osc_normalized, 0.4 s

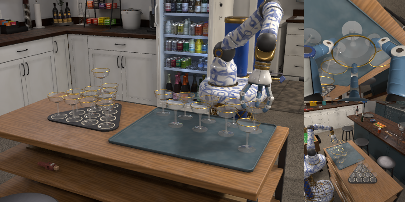R 492 273 146, 13 -7 -99, 99 9 13, 74, tips 0 -45 146, 39 22 146, -39 22 146. Base. Camera 1927 588 633, -84 -46 -31, -47 88 -2

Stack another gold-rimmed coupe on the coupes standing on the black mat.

[-0.041, -0.214, 0.517, 0.000, 0.000, 0.000, 0.17, 0.000, 0.000, 0.000, 0.000, 0.000, 0.000, 0.000, 0.000, 0.000, 0.000, 0.000, 0.000]
